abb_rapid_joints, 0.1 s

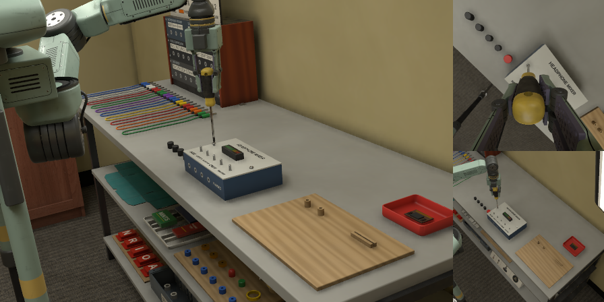R joints -73 115 73 100 62 101 -80, 660 131 230, 0 0 -100, 72 -69 0, 30. Torso joints 610. Base. Camera -8 -1182 576, 44 83 -34, 86 -50 -8
MoveAbsJ [-73.4,115.4,73.0,100.2,61.6,100.6,-79.7], vmax, fine, tool0;
g_MoveTo 30.3;
Set_torso [610.3];
Set_base [0.0,0.0,0.0];

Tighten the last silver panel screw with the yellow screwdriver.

MoveAbsJ [-73.0,115.5,73.3,99.5,61.1,100.6,-105.9], vmax, fine, tool0;
g_MoveTo 19.3;
